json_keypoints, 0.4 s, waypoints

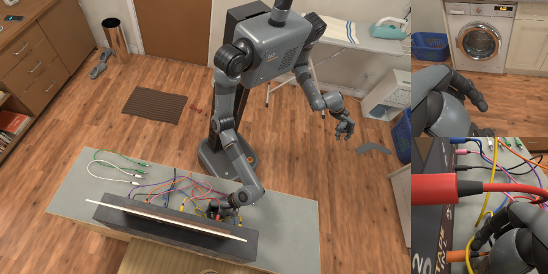R 463 -500 41, 38 -40 -83, -90 -38 -23, 0, tips 18 37 122, 25 62 123, 6 44 73, -13 40 65. L 482 239 167, 48 -30 -83, -35 -93 14, 12, tips 17 -27 123, 25 -66 125, 6 -44 75, -13 -40 67. Base. Camera 594 -684 1076, -43 31 -85, 52 85 5
{"right": {"points": [417.1, -451.4, 141.5, 471.5, -495.9, 43.7, 453.6, -503.4, 39.2], "thumb": [17.6, 36.5, 121.6], "index": [24.9, 61.6, 123.2], "middle": [5.6, 43.8, 72.6], "ring": [-13.1, 40.0, 64.8]}, "left": {"points": [425.0, 275.5, 265.9, 476.6, 224.3, 169.1, 487.6, 253.8, 164.6], "thumb": [17.2, -26.6, 123.2], "index": [25.2, -66.1, 124.6], "middle": [5.6, -43.8, 74.6], "ring": [-13.1, -40.2, 66.8]}, "base": [0.0, 0.0, 0.000]}

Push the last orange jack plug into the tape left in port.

{"right": {"points": [406.6, -440.8, 156.9, 462.1, -484.9, 59.4, 441.9, -493.4, 54.3], "thumb": [16.8, 33.1, 123.8], "index": [25.5, 66.5, 125.2], "middle": [5.6, 43.8, 67.9], "ring": [-13.2, 40.0, 60.2]}, "left": {"points": [424.8, 275.6, 265.8, 476.3, 224.3, 169.0, 487.4, 253.9, 164.5], "thumb": [16.7, -26.0, 123.1], "index": [25.3, -66.0, 124.6], "middle": [5.6, -43.7, 73.9], "ring": [-13.3, -39.8, 66.6]}, "base": [0.0, 0.0, -0.001]}
